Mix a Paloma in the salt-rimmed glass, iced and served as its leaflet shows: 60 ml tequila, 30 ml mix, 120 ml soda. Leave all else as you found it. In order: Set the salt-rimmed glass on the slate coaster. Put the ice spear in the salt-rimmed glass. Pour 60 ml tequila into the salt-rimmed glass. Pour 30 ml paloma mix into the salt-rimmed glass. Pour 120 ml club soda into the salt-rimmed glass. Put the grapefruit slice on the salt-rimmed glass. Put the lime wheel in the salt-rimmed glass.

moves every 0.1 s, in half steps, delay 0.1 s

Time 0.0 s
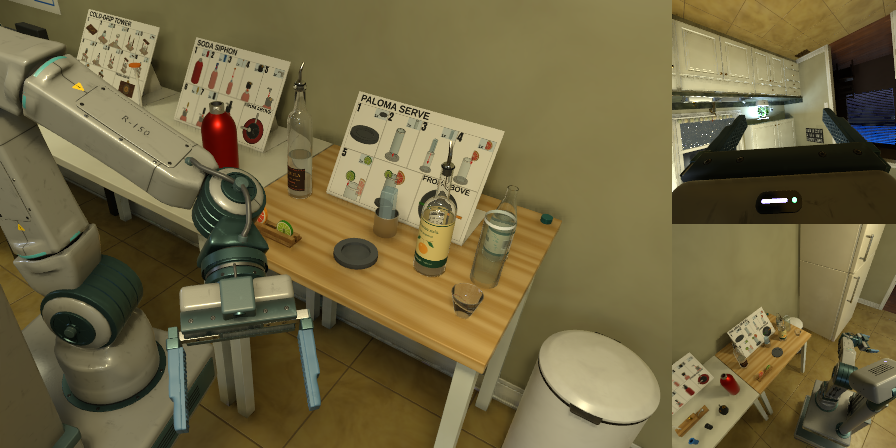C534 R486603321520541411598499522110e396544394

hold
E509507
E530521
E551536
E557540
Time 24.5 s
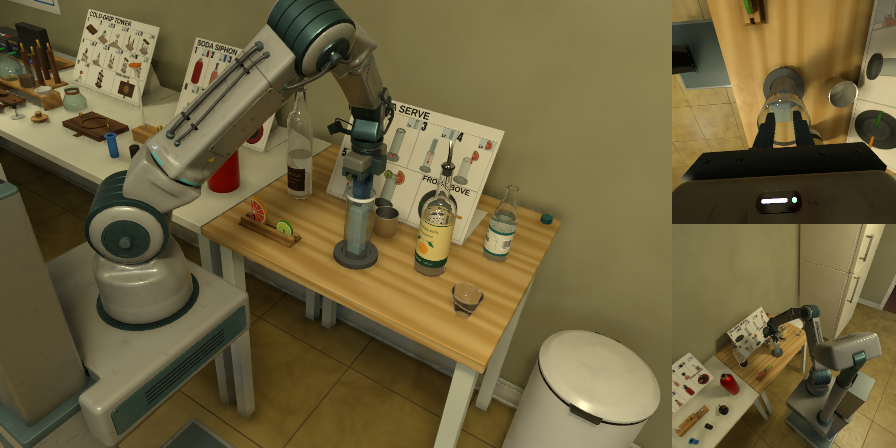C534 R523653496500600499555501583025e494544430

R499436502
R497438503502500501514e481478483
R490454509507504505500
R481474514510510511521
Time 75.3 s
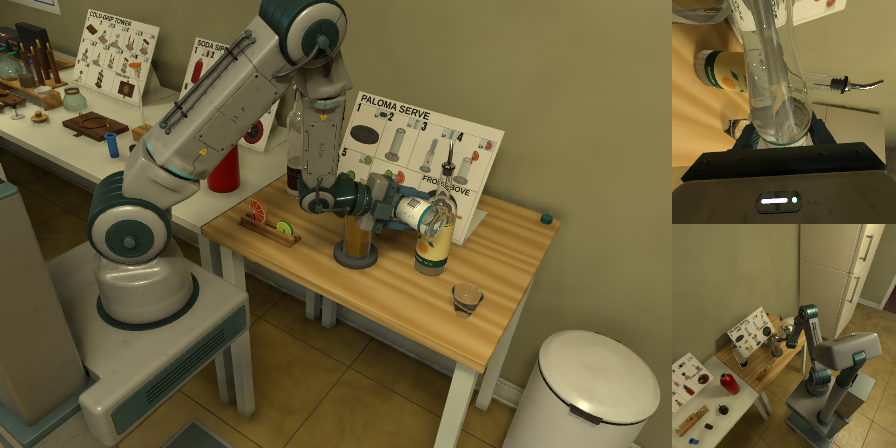C534 R552643472593530521525406522061e491542432

R498500499502500501500
R498508499505500504500
R497520501512500512500
R497530501521500518500
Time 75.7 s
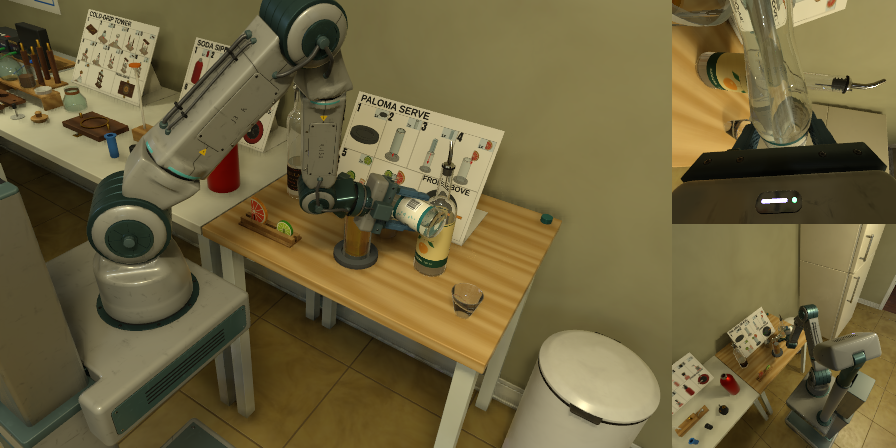C534 R552644472593531522527406519061e492542432

R497528501522500520500
R497524501521500522500
R497518503523498523500
R497512503523500523500
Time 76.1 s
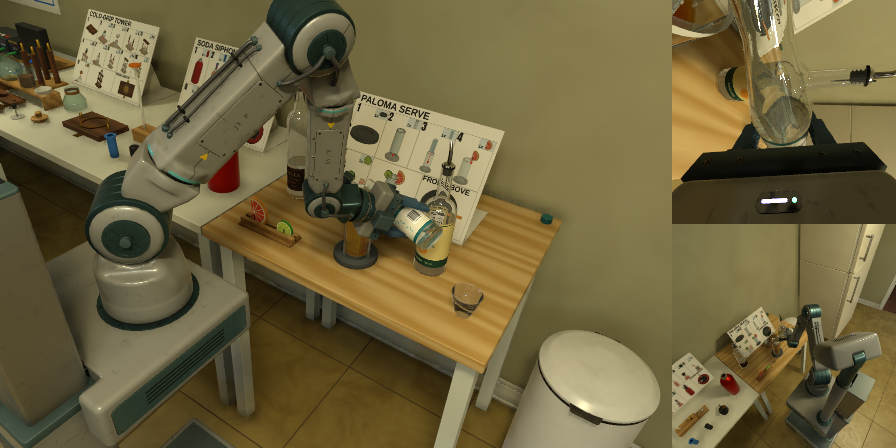C534 R552650472587541527542409504061e494543427

R497506501520500520500
R495502502517500516500
hold
R498498499503500503500
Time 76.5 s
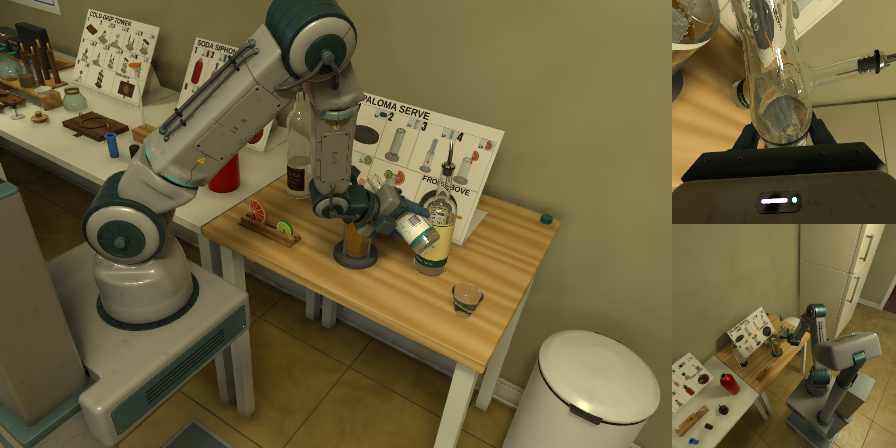C534 R551652473581548534554416492061e495543420

R499498502
hold
hold
hold
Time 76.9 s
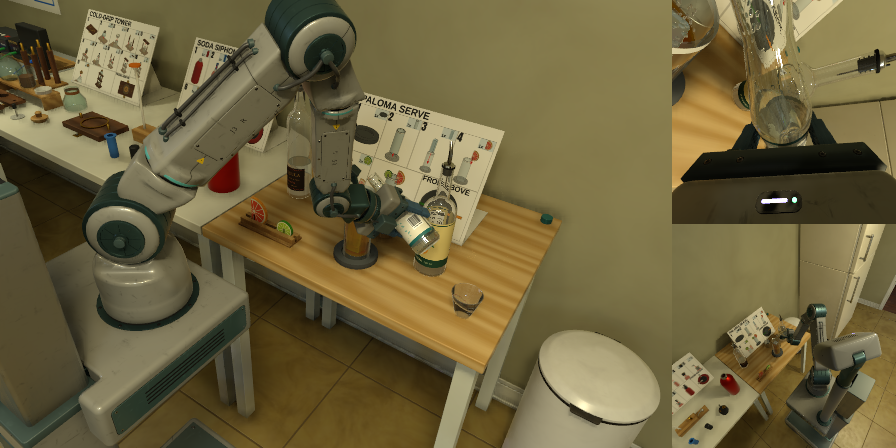C534 R551652473580549534554416492061e494542420

hold
R499498497
hold
hold
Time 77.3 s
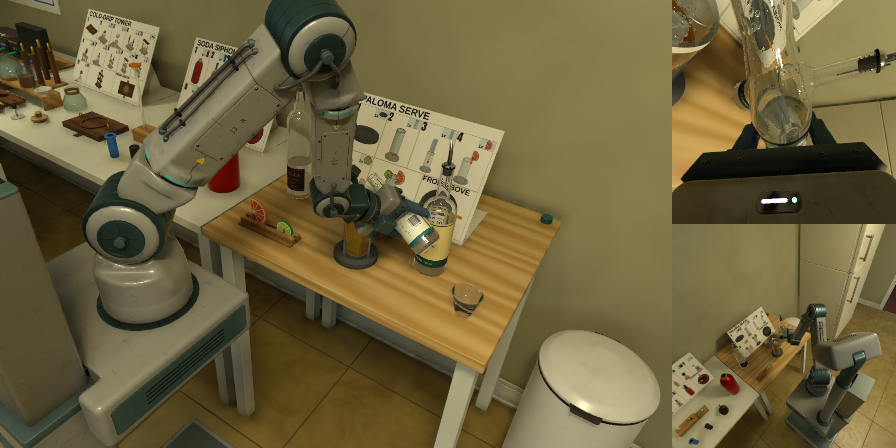C534 R551652473580549534554416492061e494542420

hold
hold
R519496486507498503500
R541496472514498508500
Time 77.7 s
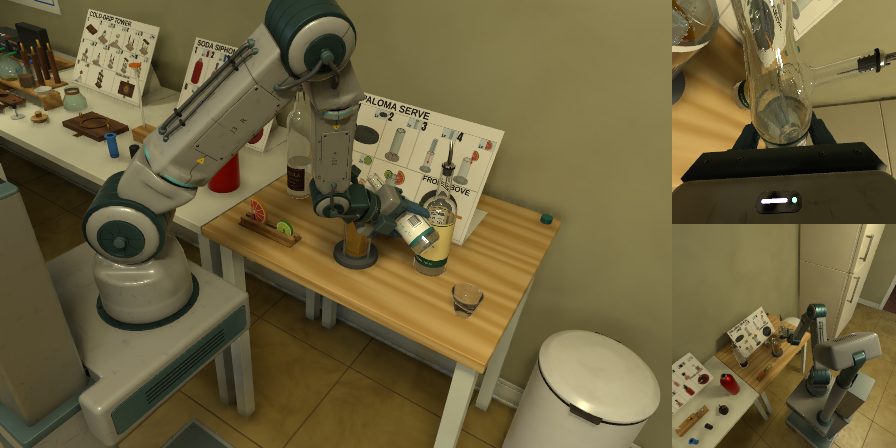C534 R551652473580549534554416491061e494542420

R563496455520498515500
R576496450525498517500e517522396
R585498454528496521500e523538386
R591502466530496522500e527554387
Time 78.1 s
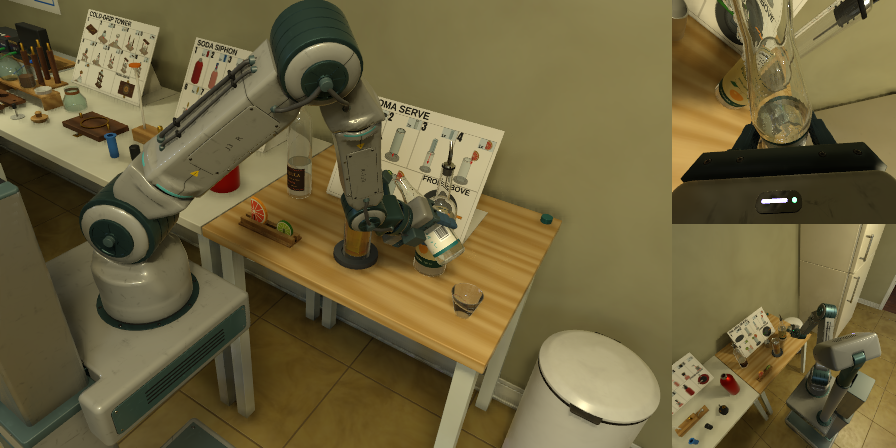C534 R565652464574551543563425480061e497544404

R595506487527494523500
R596510511525492522500
R592514534525490524500
R585520550525492524500
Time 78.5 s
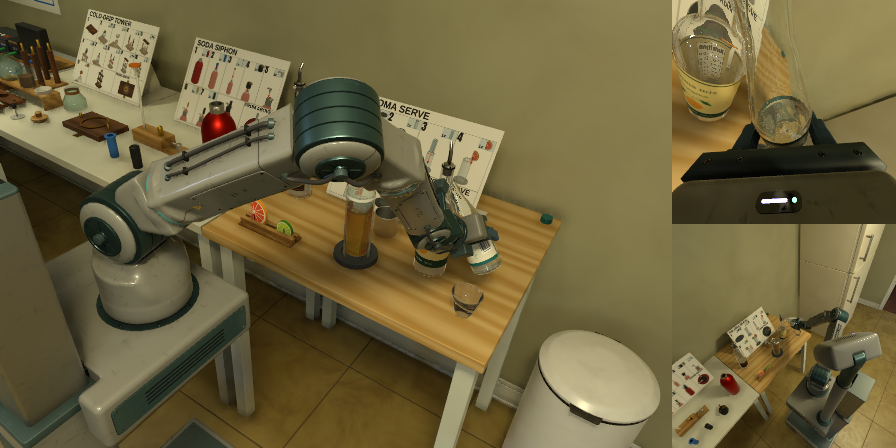C534 R585654463562553557576442471061e504559383

R573524562524494526500
R561530576523496527500
R548534586523500527500
R538536593522502529500
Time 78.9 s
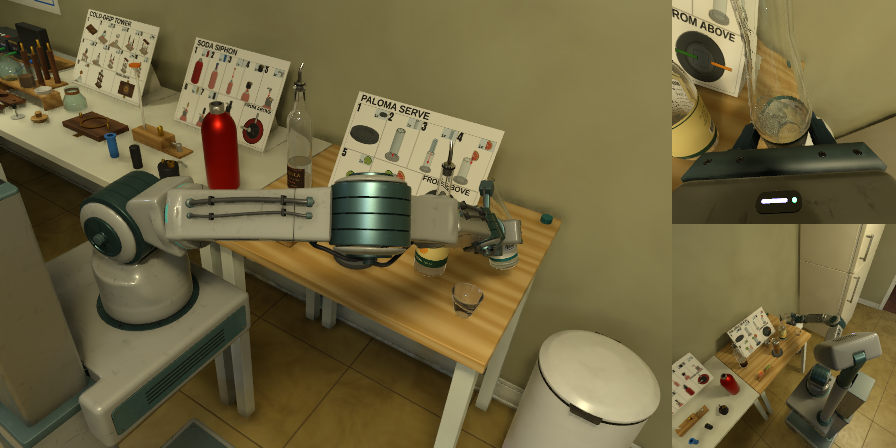C534 R601661476549554568587464466061e515585380

R533536595522502529500
R531536594520502528500
R530534587519502526500e520586585
R525532574516502522500e510578583
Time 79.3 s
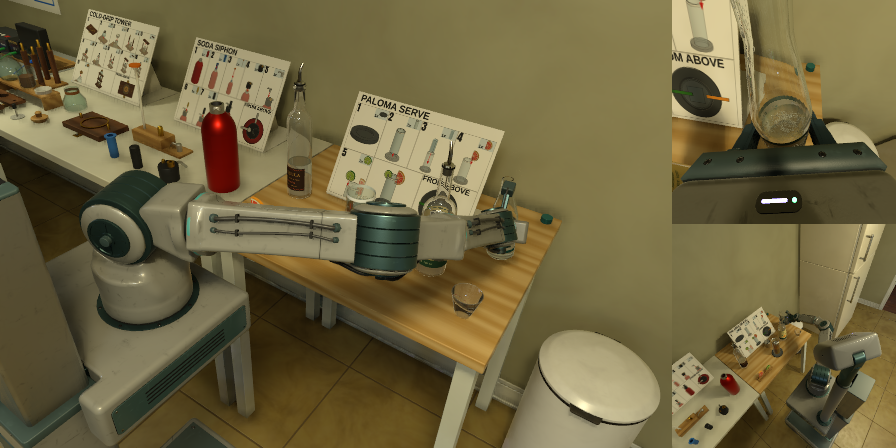C534 R608669495538552576592489461061e522605395

R514534548511502516500e502562560
R505534524506502507500
R501530507
R499520502502500501537
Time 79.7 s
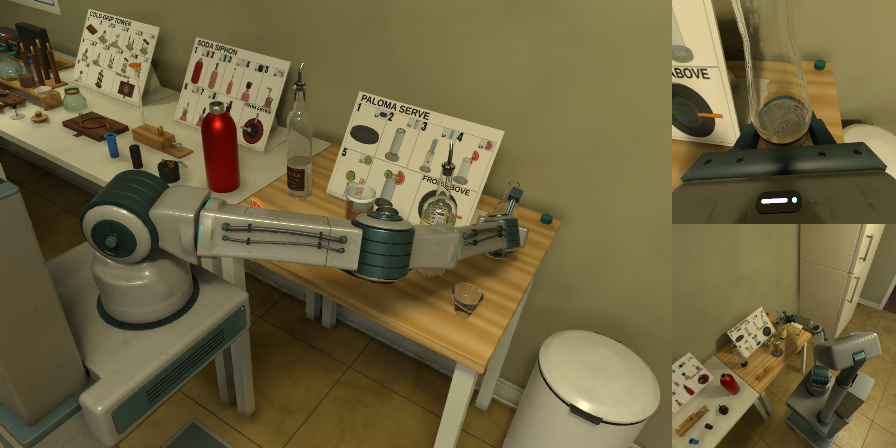C534 R611677504534551579592500460061e523618408

hold
hold
R500502500
hold
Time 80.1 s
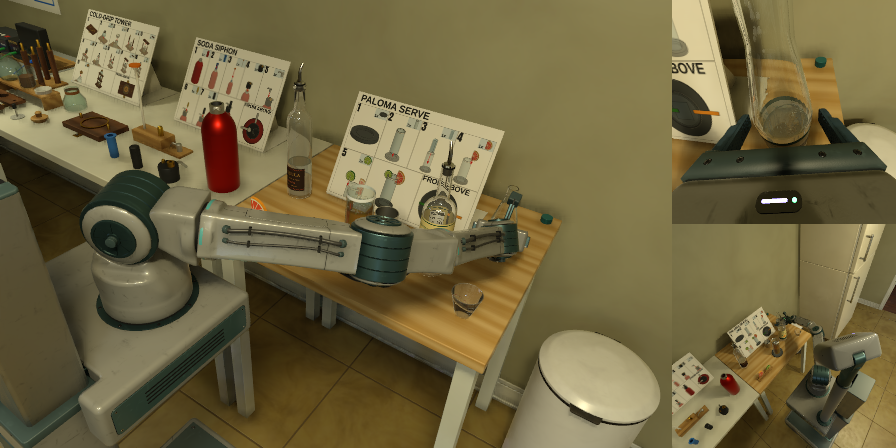C534 R611678504534550579592501460098e523621409

R499500502
hold
R499500502
hold
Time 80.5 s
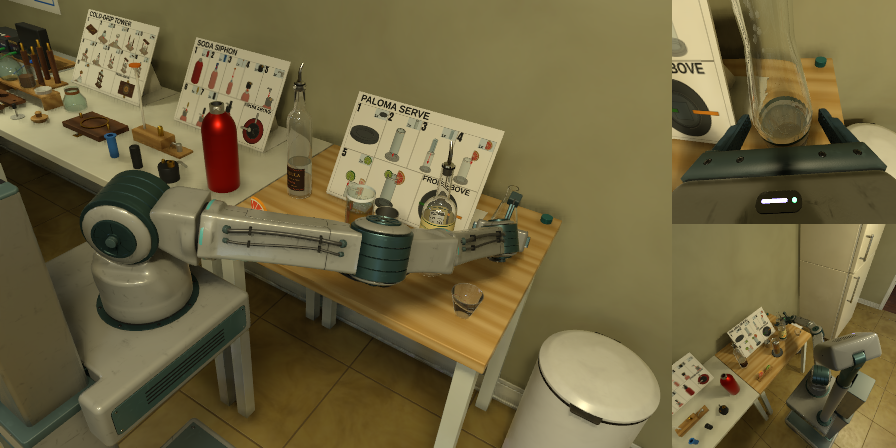C534 R611678504534550579592501460098e523621409

hold
hold
hold
hold
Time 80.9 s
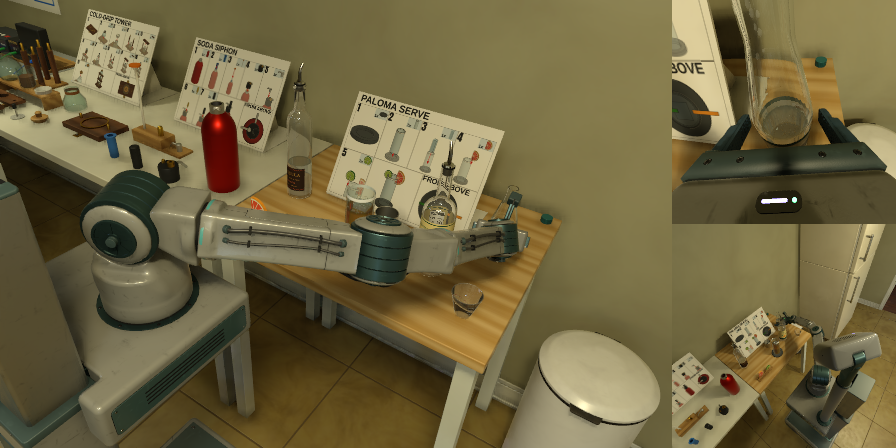C534 R611678504534550579592501460098e523621409

R500500500
hold
hold
R490488478
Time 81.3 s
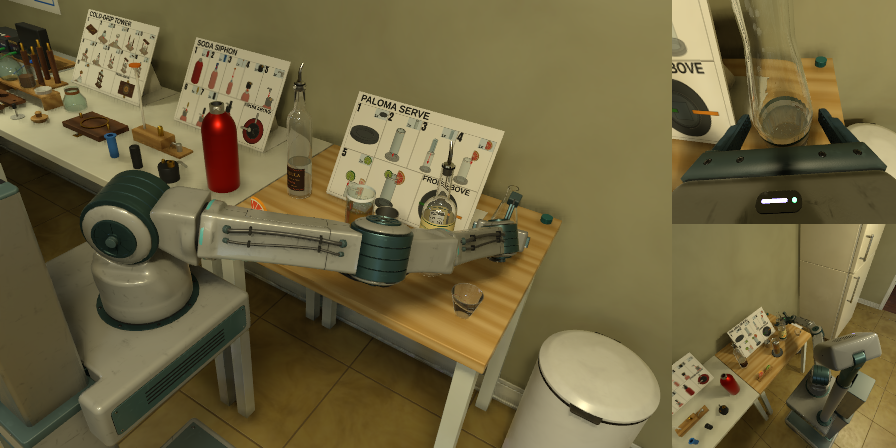C534 R611679504534550579592501460098e523621409

R481472453
R474456425
R462452416498498499484
R448458414494490504500
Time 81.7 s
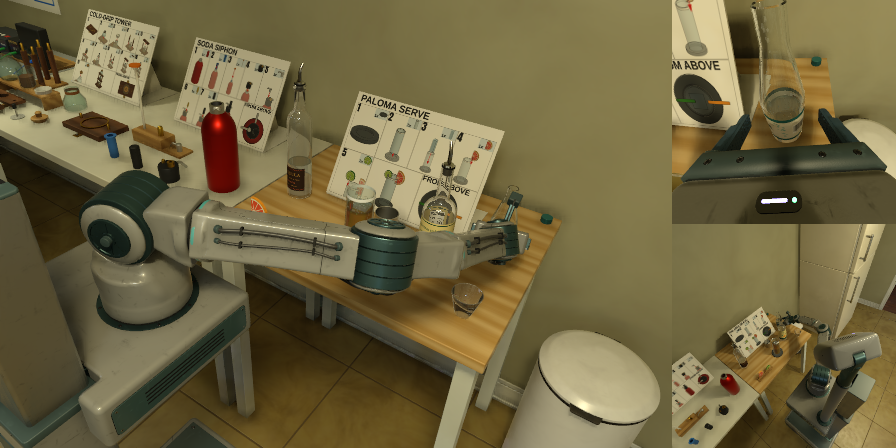C534 R607672493535550579592500460098e523614397

R436464416489484506460e478440416
R428476421483476508500
R421484426480470511480
R410488435478468510500
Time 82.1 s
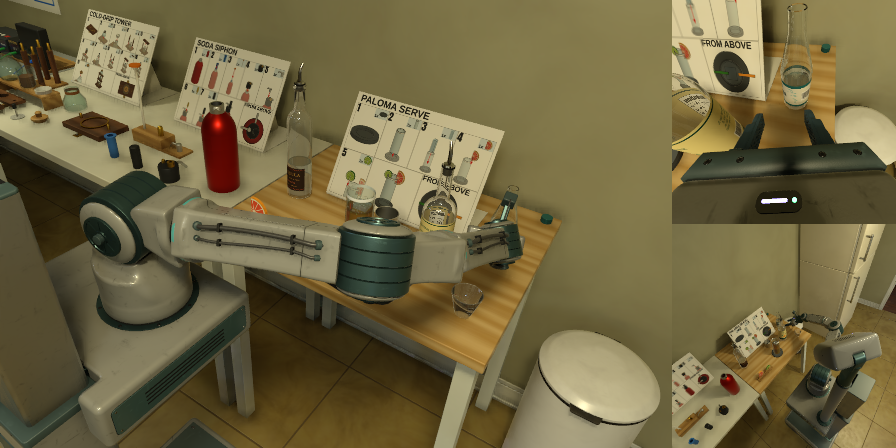C534 R593666476522559578596501472043e517601379

R403490443479468508490
R395492456481468505500e471444466
R388494471481470503500e471444472
R385496489485472500500e473444482
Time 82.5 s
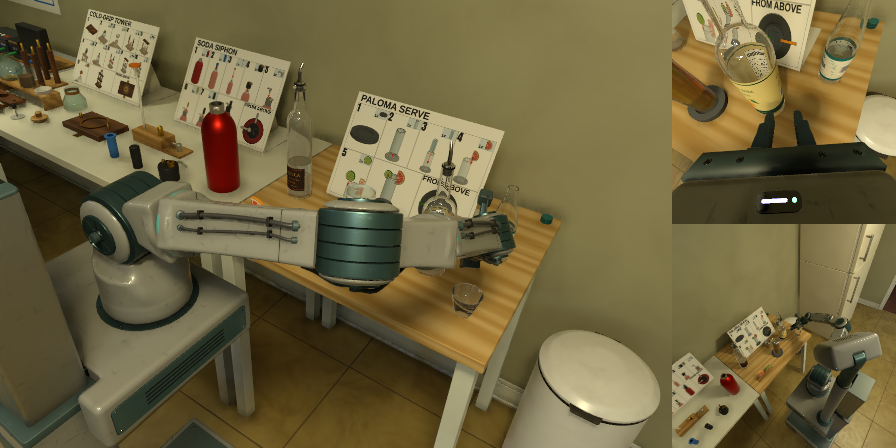C534 R572664465503570571600503493027e511588370

R384498502486474496500e474446489
R385498509488476493500
R386498512490476493500
R386498511489476495500
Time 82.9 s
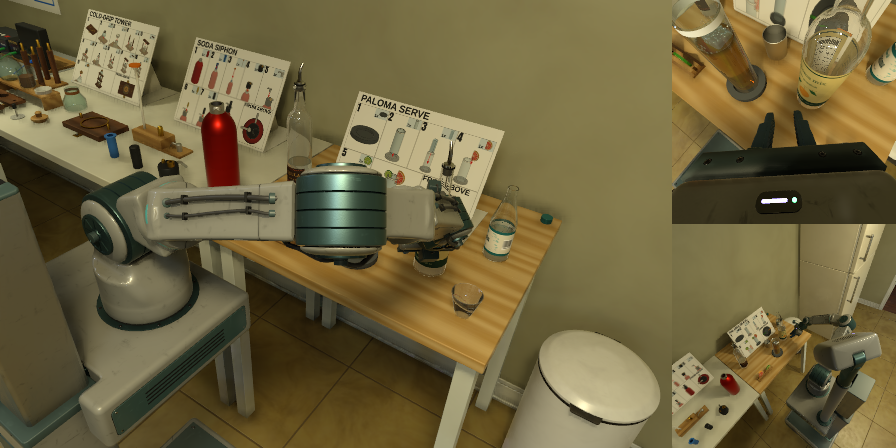C534 R547663465494577564599499511027e505576367

R388500512489476495500e482448516
R390500518490476493500e483450523
R390498522492476494500e487450536
R391498529491476496500e491450551
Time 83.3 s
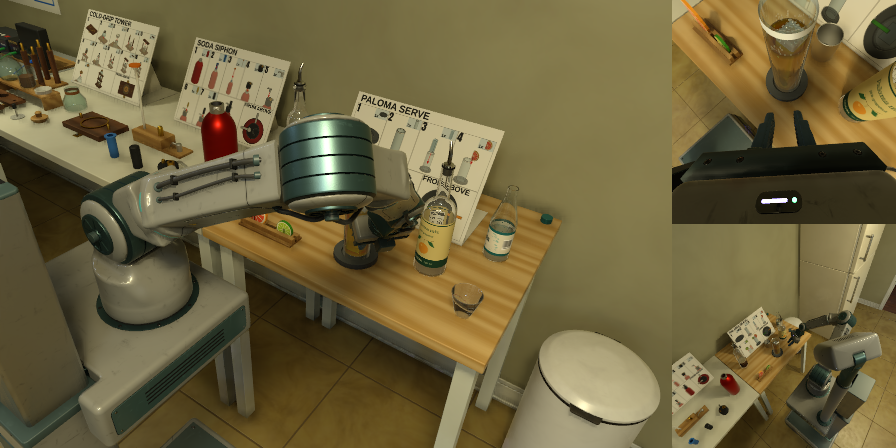C534 R523663469487582556596496528027e501564371

R395500535489474495500e496454564
R398502543492472494500
R402502551491472496500
R407502558491472496500
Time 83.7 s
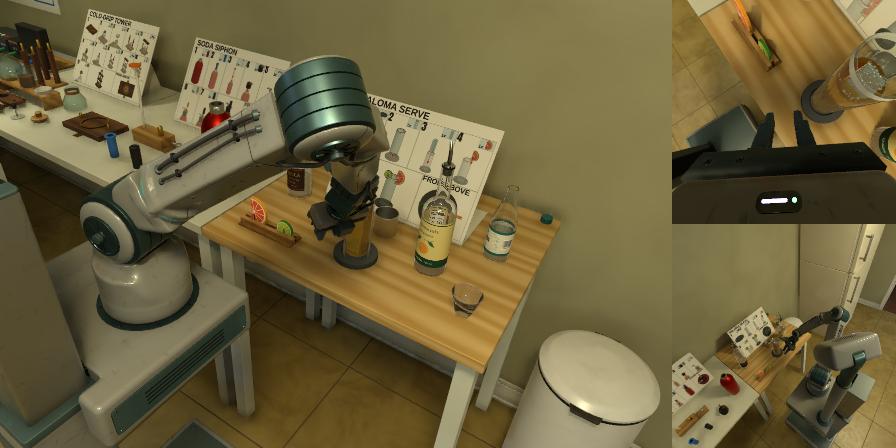C534 R501663477481586547589495546027e500554384

R412502567493472497500
R419502572493472497500e504488602
R423502576493472497500e503498604
R429502583494472499500
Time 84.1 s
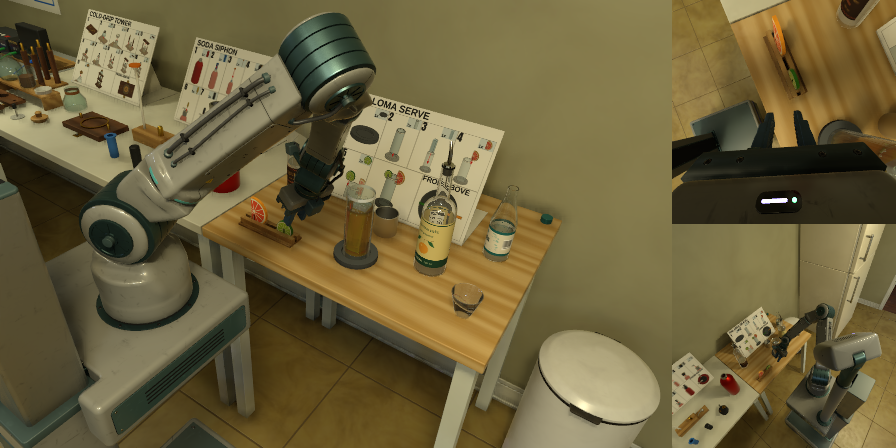C534 R483664492474589537577496564027e500548406

R434502587494474499500
R438502587494474499500
R444504585496474498500e497526592
R454502570496480498500e499528572
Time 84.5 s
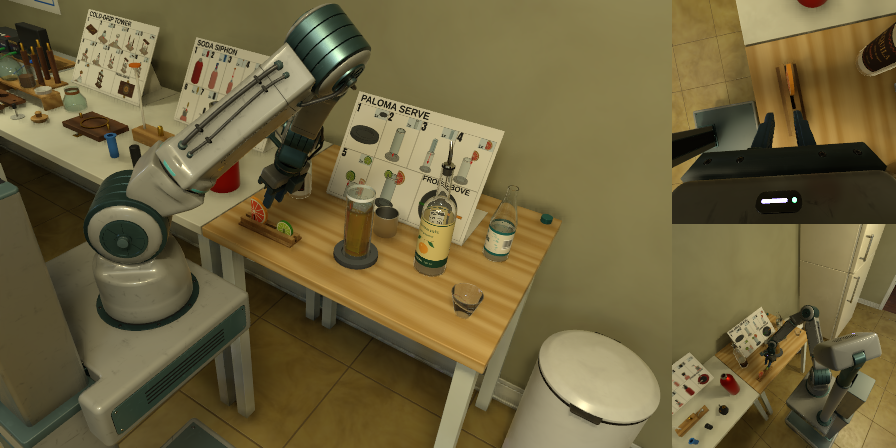C534 R469664511468591527563499578027e500550429

R470500550498486499500e497522551
R483500525500492500500
hold
hold
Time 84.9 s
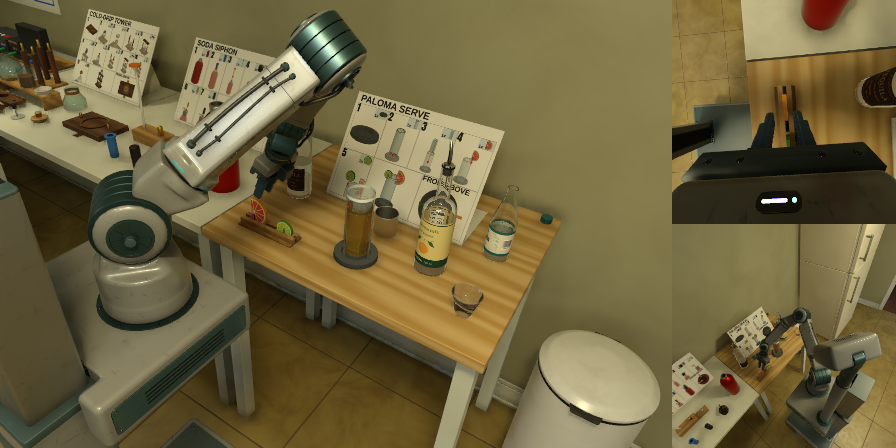C534 R463665520467592522555500583027e500555441

hold
R492522508499500502497
R485544515499500502493
R479556519
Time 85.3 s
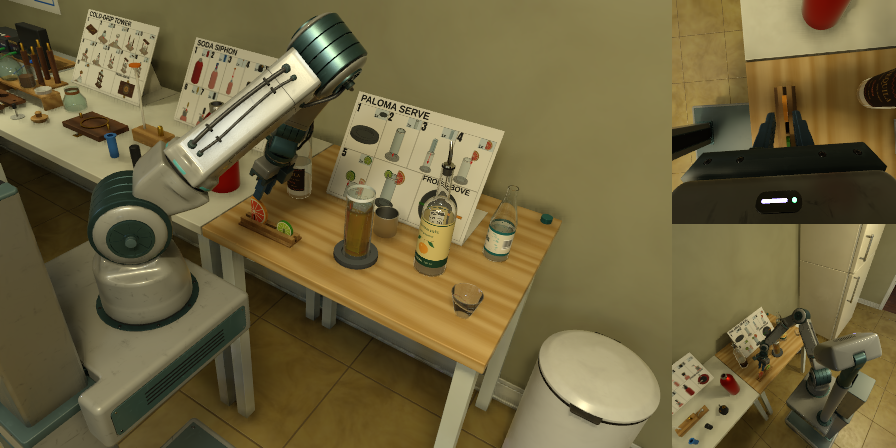C534 R462668520466591522555500583020e500556442

R478554516
R480546511
R488534508
R494516504
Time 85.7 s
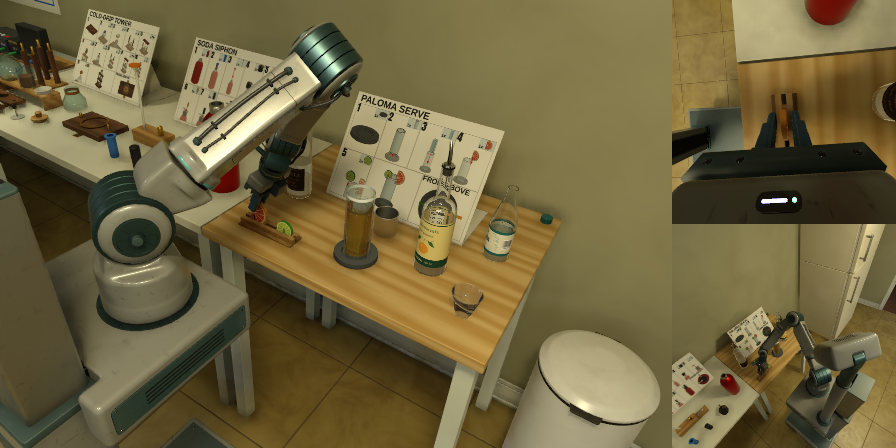C534 R458679524466591522555501583020e499562452

hold
R501500498
hold
hold
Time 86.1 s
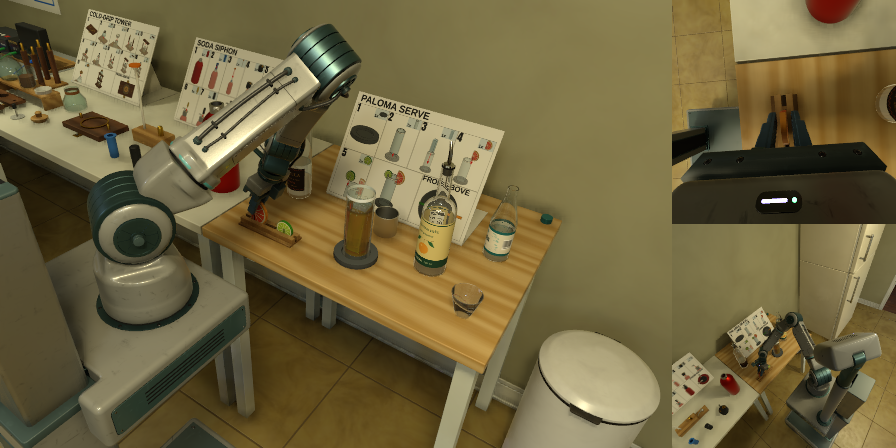C534 R458680524466591522555500583020e499563454

hold
R500498500500500500487
hold
hold
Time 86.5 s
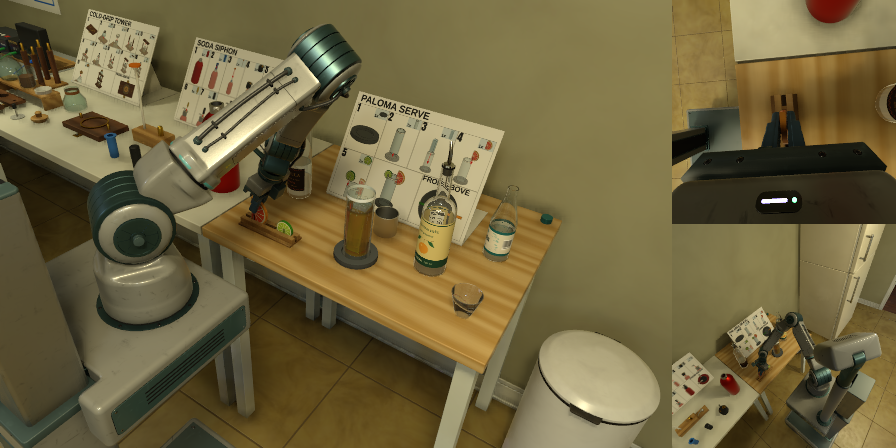C534 R458680524466591522555500583007e499563454

hold
R500486500
R500462500500500500497e501482478
R508442497e503474464
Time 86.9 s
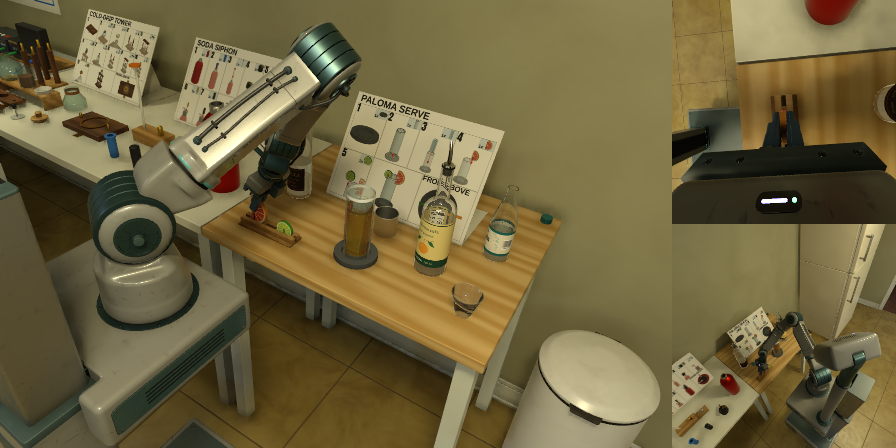C534 R458678524466591522555500583007e499562453

R520434489e504468451
R539432480e510470437
R559434469e516478422
R575434463e517482416
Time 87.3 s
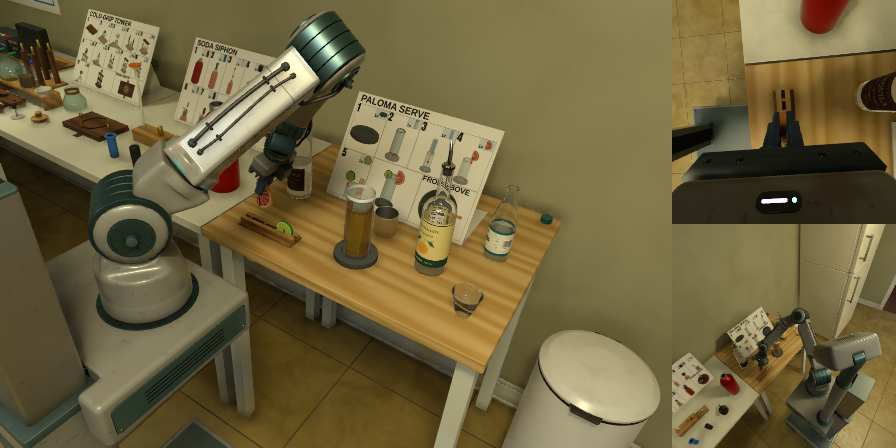C534 R464664521466591522555500583007e500556443

R578436462499502502500e514486419
R577436464e509486423
R579438464e506490431
R581440463e505494439
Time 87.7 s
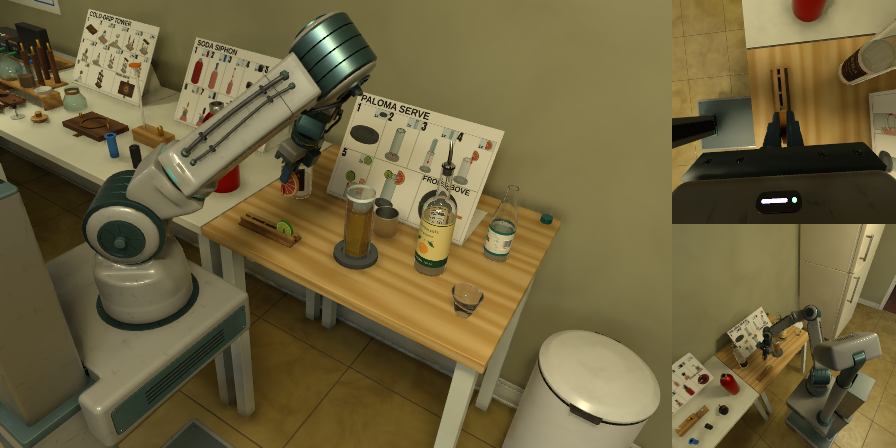C534 R480650513466591523556501583007e502552425

R582442466e502496446
R584444467e503500453
R584446467e504502460
R589452467498498499500e505506467
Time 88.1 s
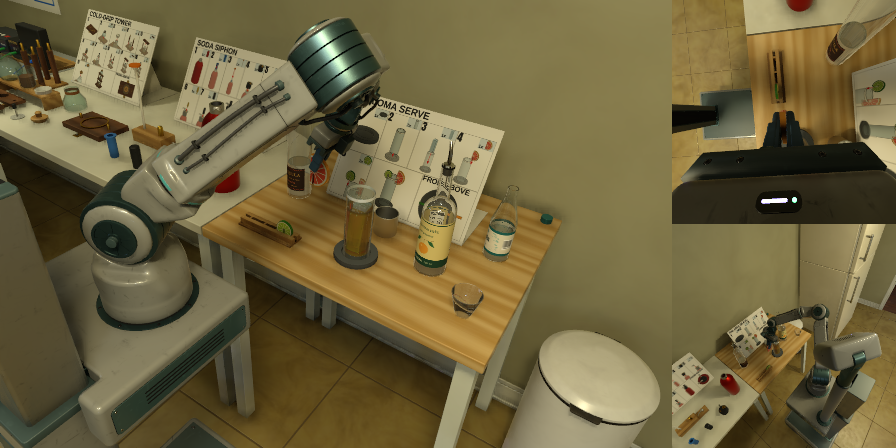C534 R498637505466591523556501583007e503551413

R591460466e507512473
R595476463500500500500e512520477
R594496460e518526479
R583512464e520530485
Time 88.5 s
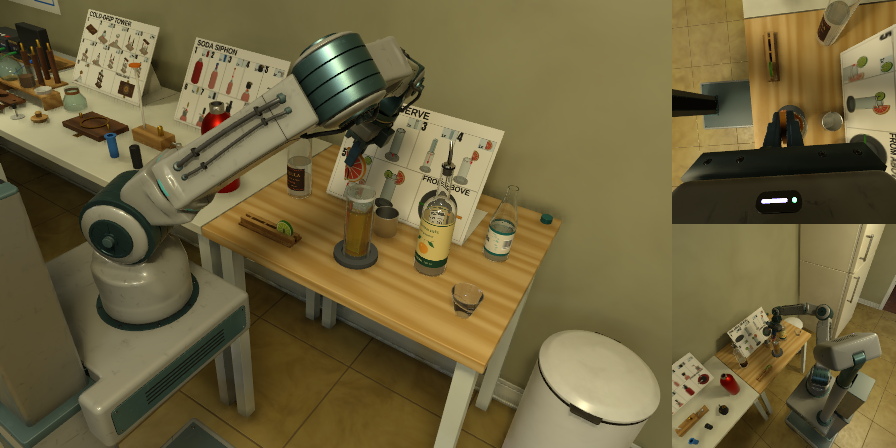C534 R518630497466591522556501583007e504553406

R562520472
R536516483
R514508493501500498500
hold
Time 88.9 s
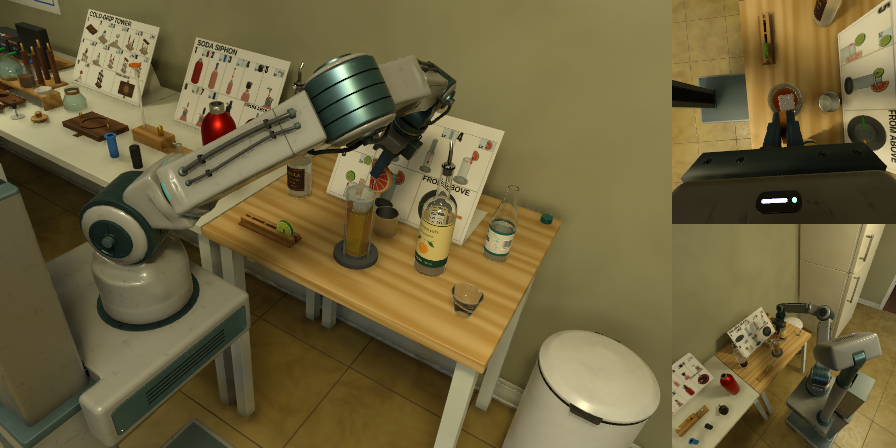C534 R529633491466591522556501583007e508558404

hold
hold
R500502500
R500506500
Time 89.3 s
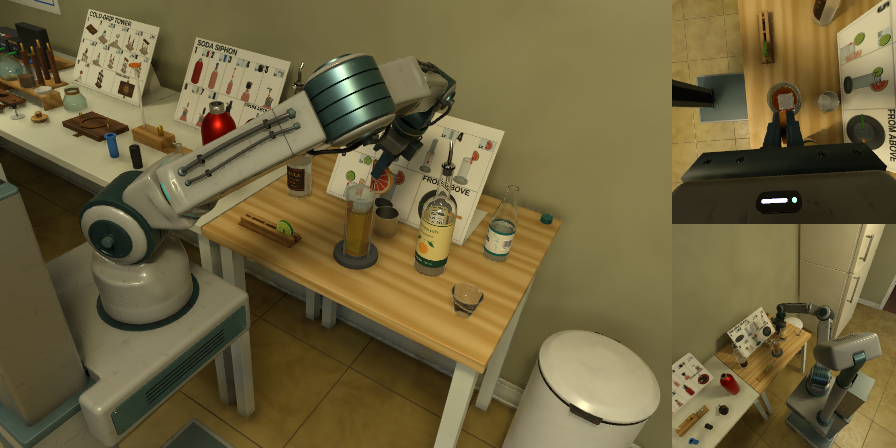C534 R529633491466591523556500583007e508558404

R500510500
R500510500
R500510500
R500512500
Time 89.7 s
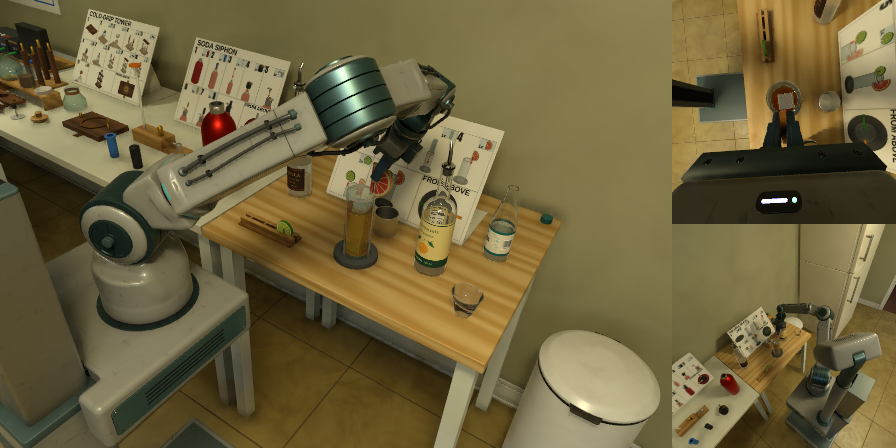C534 R529635491466591522556500583007e508559404

R500512500
R500510500
R498510499
R498512499
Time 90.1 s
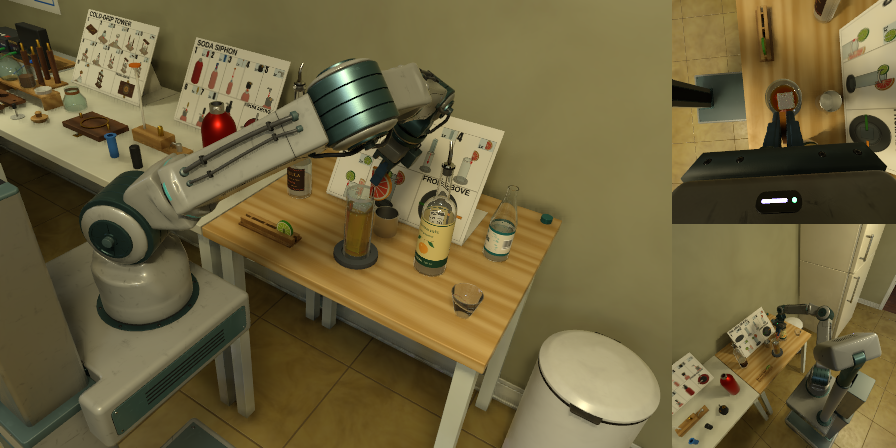C534 R529638491466591523556500583007e509560404

R500512500
R500510500
R500510500
R500510500
